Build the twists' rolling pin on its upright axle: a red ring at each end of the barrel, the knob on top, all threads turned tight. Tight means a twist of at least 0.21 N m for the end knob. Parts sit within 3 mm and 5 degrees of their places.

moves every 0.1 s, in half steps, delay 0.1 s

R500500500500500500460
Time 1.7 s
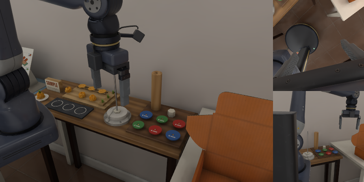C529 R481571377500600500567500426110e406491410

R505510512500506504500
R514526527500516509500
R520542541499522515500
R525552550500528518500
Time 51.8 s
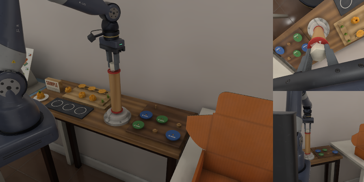C529 R472593474501600500428501569041e410493434

hold
R499500497500492500500
R499500497500456500500
R500500500500416500500
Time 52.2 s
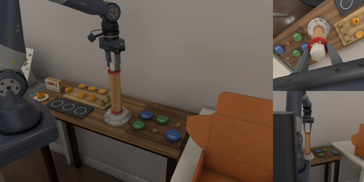C529 R472593474501600500423501564044e410493434

R500500500500396500500
R498500499500394500500
R499500497500394500500
R501498498500394500500
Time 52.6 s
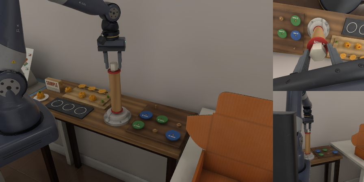C529 R472593474501600500401501483044e410493434

R501498498500394500500
R498500499500392500500
R498500499500392500500
R500498500500394500500
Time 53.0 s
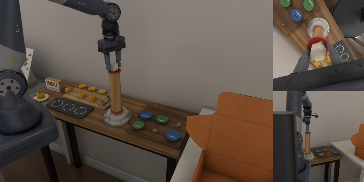C529 R472593474501600500436501423044e410493434

R501498498500396500500
R499500497500394500500
R498500499500392500500
R500500500500394500500
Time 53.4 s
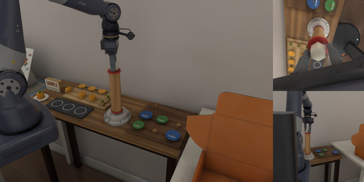C529 R472593474500600501521500402044e410493434

R501500498500392500500
R501500498500394500500
R498498499500396500500
R498498499501394498500
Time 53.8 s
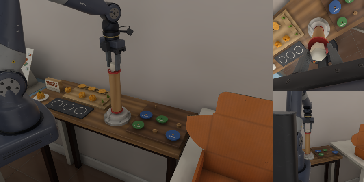C529 R473593474500600500580500439044e411493434

R499500497501394498500
R501500498498396499500
R500500500498394499500
R500498500500396500500
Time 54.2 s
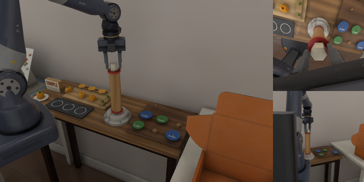C529 R472593474501600500599499515044e410493434

R499498497500394500500
R499500497500392500500
R500500500500394500500
R500500500500402500500
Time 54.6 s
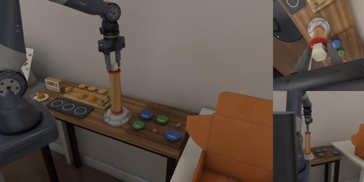C529 R472593474500600500549500587044e410493434

R499498497500438500500
R499498497
hold
R500500500500500500460
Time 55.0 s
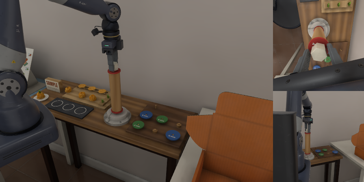C529 R472593474500600500524500597044e410493434

R500500500500500500460
R500500500500500500460
R499500497500500500467
R499500497500508500500
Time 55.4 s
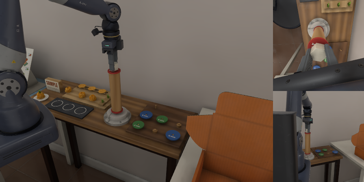C529 R472593474500600500523500597032e410493434

R499500497500544500500
R501500498500584500500
R500500500500602500500
R498500499500606500500
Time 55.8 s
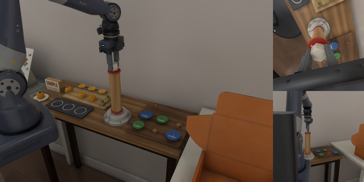C529 R473593474500600500562500579031e410493434

R499500497500606500500
R499500497500606500500
R501500498500606500500
R500500500500604500500
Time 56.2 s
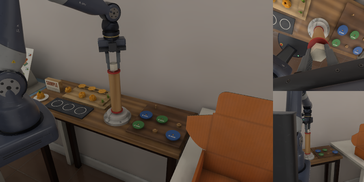C529 R472593474501600501600499509031e410493434

R499500497500606500500
R499500497500606500500
R499500497499606502500
R500500500499606502500
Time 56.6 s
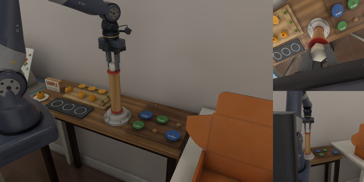C529 R472593474501600501576500435031e410493433

R498500499499608502500
R499500497499606502500
R499500497499606502500
R498500499499604502500
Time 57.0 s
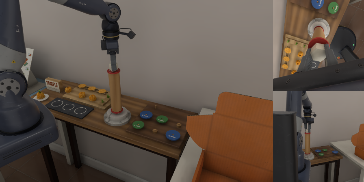C529 R473593474501600501505500400031e410493434

R498500499499604502500
R496500498502608501500
R499500497502606501500
R498500499501606503500
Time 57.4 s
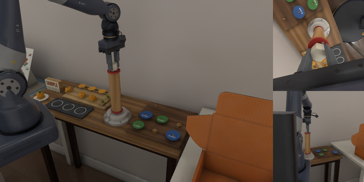C529 R472593474502600500425501434031e410493433

R500500500501606503500
R498500499502606501500
R498500499502608501500
R498500499502606501500
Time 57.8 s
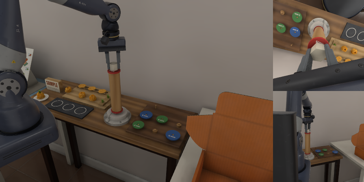C529 R473593474501600500400501498031e410493434

R500500500502608501500
R500500500502598501500
R500500500502562501500
hold
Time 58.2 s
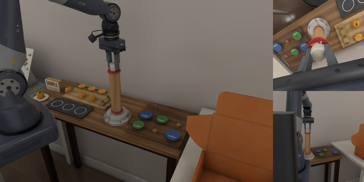C529 R473593474501600500427501568031e410493434

hold
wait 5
R500500500500500500513
hold
hold
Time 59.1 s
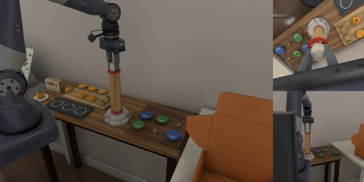C529 R473593474501600499428501569038e411493434

hold
R499500497502476501500
R499500497502434501500
R500500500500406500500
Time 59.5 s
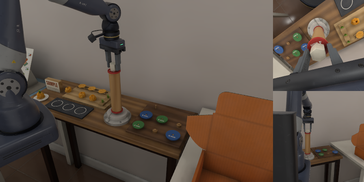C529 R473593474501600500423500563044e411493434

R500500500500394500500
R500500500500392500500
R499498497501394498500
R499498497501394498500
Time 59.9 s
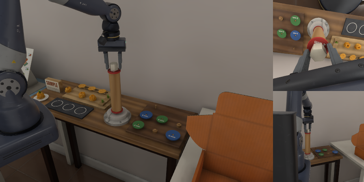C529 R473594474501600500401501483044e410493434

R499498497500394500500
R500500500500394500500
R500500500500392500500
R498500499500392500500
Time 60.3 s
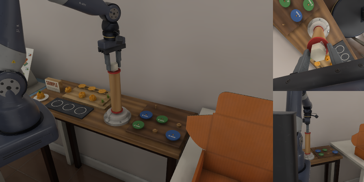C529 R473593474501600501444501417044e410493434

R498498499500394500500
R501498498498394499500
R501500498498394499500
R500500500500394500500
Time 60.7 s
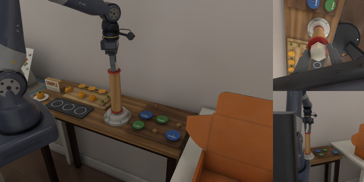C529 R473593474501600500511500401044e410493434

R498500499500394500500
R499500497500394500500
R499500497500394500500
R501498498500394500500
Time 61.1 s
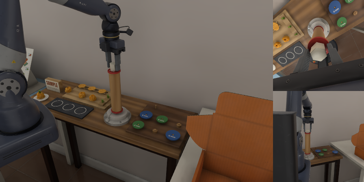C529 R472594474501600500579500439044e410493434

R500498500500394500500
R500500500500392500500
R498500499500394500500
R499500497500394500500
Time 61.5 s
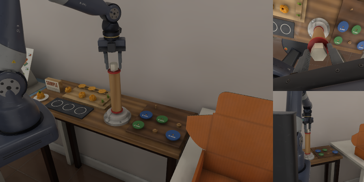C529 R473594474500600500597500525044e411493434

R501498498501396498500
R501498498501394498500
R498500499500394500500
R498500499498416499500
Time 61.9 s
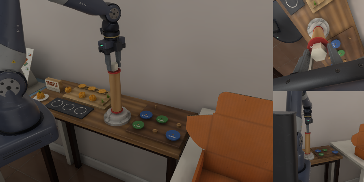C529 R473593474501600500558499581044e410493434

R500500500500460500500
hold
hold
R499498497500502500460
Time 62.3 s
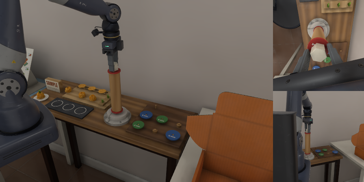C529 R473594474500600500523500597044e411493434

R499498497500502500460
R501498498500500500460
R500500500
hold
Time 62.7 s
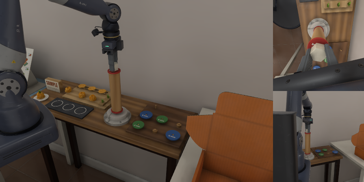C529 R473593474500600500524500597032e411493434

hold
R501500498501524498500
R501500498501568498500
R501500498500598500500
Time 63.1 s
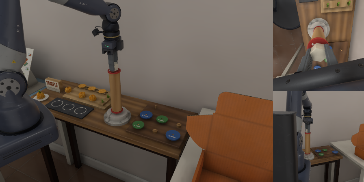C529 R473593474500600500530500595031e411493434

R501500498500606500500
R499500497500606500500
R498500499500606500500
R498500499500606500500
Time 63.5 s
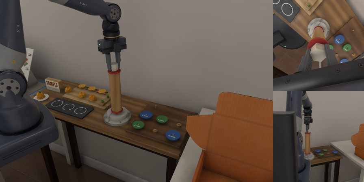C529 R473593474500600501592499539031e411493434

R499500497500606500500
R501500498500606500500
R501500498499606502500
R498500499499604502500
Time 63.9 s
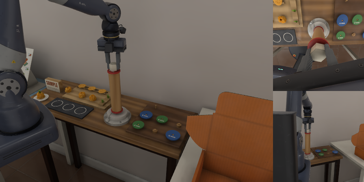C529 R473593474501600501595500469031e410493434

R498500499500606500500
R499500497500606500500
R499500497499606502500
R499500497499608502500
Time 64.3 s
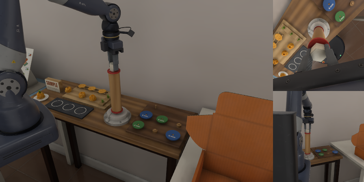C529 R473593474501600501545500411031e410493434

R498500499499606502500
R498500499500604500500
R498500499502606501500
R499500497502606501500
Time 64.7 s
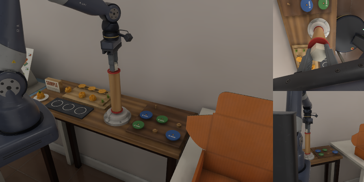C529 R473594474501600500466501406031e410493434

R498500499502608501500
R498500499502606501500
R500500500502604501500
R500500500502608501500
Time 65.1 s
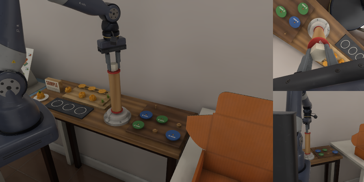C529 R473594474501600500409501459031e410493434

R500500500502606501500
R500500500502606501500
R500500500502608501500
R498500499502582501500
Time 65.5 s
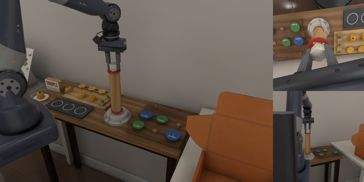C529 R473594474501600500407501538031e411493434

R498500499500540500500
R500500500500510500500
hold
hold
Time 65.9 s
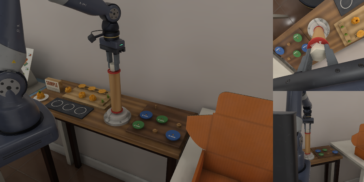C529 R473594474501600500428501569031e411493434

R498500499503500499513
hold
R500500500500500500500
hold
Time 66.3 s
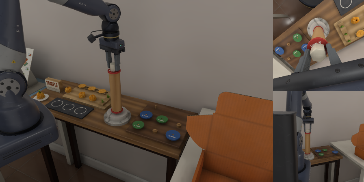C529 R472594474501600500428500569044e410493434

R501498498500486500500
R499498497500446500500
R498500499500410500500
R500500500500396500500
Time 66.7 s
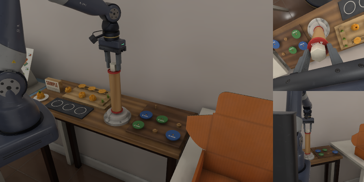C529 R472594474501600500408501539044e411493434

R501500498500394500500
R501498498500392500500
R498498499500392500500
R498500499500394500500
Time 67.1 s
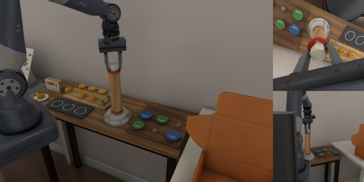C529 R473594474501600500408501460044e411493434

R499500497500394500500
R501500498500396500500
R500498500500394500500
R500498500500396500500
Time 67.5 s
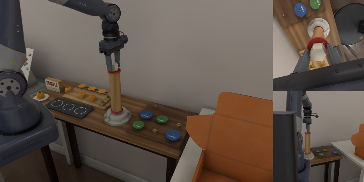C529 R473594474501600500456501410044e410493434

R498500499500392500500
R499500497500394500500
R499500497500394500500
R501498498500394500500
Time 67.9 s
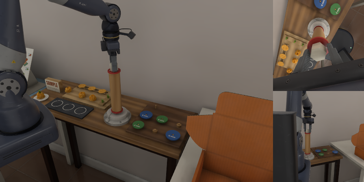C529 R473594474501600501534500406044e410493434

R500498500498392499500
R500500500498394499500
R498500499500394500500
R499500497500394500500
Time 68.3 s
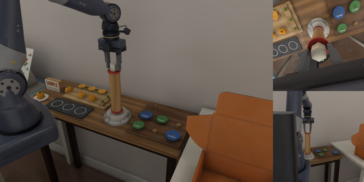C529 R473594474501600500595499469044e411493434

R499500497500394500500
R500500500500392500500
R500498500500394500500
R501498498500392500500
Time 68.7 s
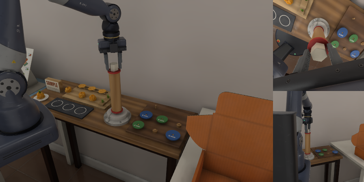C529 R473594474500600500588500547044e411493434

R501498498500394500500
R498500499500394500500
R498500499501406498500
R501500498501446498500
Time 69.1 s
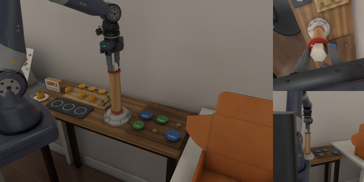C529 R472594474500600500538500593044e411493434

hold
hold
R498498499500500500460
R498498499500500500460
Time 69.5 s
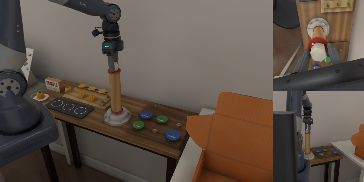C529 R473594474501600500523500597044e411493434

R498500499500502500460
R501500498500502500466
R501500498500500500500
hold
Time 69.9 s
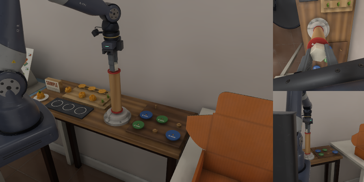C529 R473594474501600500524500597031e411493434

R498500499500514500500
R498500499500554500500
R498500499500588500500
R501500498500604500500
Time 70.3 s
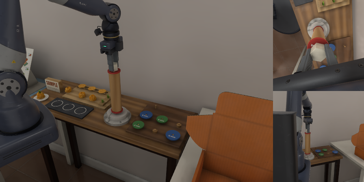C529 R473594474501600500557499582031e410493434

R501500498500606500500
R499500497500606500500
R499500497500608500500
R499500497500606500500
